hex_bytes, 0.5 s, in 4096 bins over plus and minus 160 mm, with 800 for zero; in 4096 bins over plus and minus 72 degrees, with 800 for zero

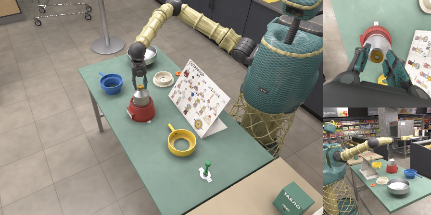R -123 956 1137, 1 100 0, 98 -1 20, 44. Base. Camera 1192, 0 71 70, 100 0 0

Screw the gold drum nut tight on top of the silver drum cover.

7F68067FB7FE8061C29C5800800800
